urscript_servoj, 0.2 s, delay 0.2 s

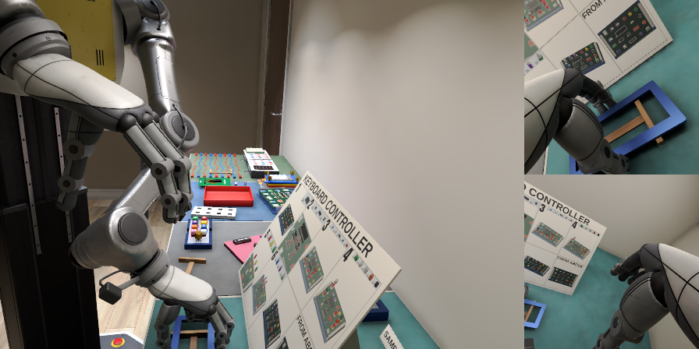R joints 78 77 -87 103 -104 35 -151, 626 -261 342, 4 2 -100, 91 41 5, 104, tips 9 -10 133, 25 112 135, 7 113 135, -11 113 131. L joints 43 -11 -74 49 4 -88 117, 586 -114 22, 2 1 -100, -77 -64 -2, 70, tips 11 -7 134, 26 -94 136, 7 -94 135, -11 -43 68. Torso joints 905. Base. Camera 927 -482 480, -50 82 -28, 84 53 6
servoj([1.3647, 1.3453, -1.5199, 1.8062, -1.8088, 0.6186, -2.6349]) # right
rq_move(0) # right
set_thumb([0.009, -0.010, 0.133]) # right
set_index([0.025, 0.112, 0.135]) # right
set_middle([0.007, 0.113, 0.135]) # right
set_ring([-0.011, 0.113, 0.131]) # right
servoj([0.7523, -0.1964, -1.2929, 0.8491, 0.0758, -1.5303, 2.0504]) # left
rq_move(82) # left
set_thumb([0.011, -0.007, 0.134]) # left
set_index([0.026, -0.094, 0.136]) # left
set_middle([0.007, -0.094, 0.135]) # left
set_ring([-0.011, -0.043, 0.068]) # left
set_torso([0.905])
set_base([0.000, 0.000, 0.0000])

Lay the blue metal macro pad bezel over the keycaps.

servoj([1.3645, 1.3450, -1.5200, 1.8065, -1.8099, 0.6184, -2.6339]) # right
servoj([0.7914, -0.1508, -1.3395, 0.9498, 0.1509, -1.5924, 2.0801]) # left
rq_move(119) # left
set_thumb([0.011, -0.014, 0.134]) # left
set_index([0.025, -0.090, 0.136]) # left
set_middle([0.007, -0.090, 0.135]) # left
set_ring([-0.011, -0.045, 0.064]) # left
set_base([0.000, 0.000, -0.0003])
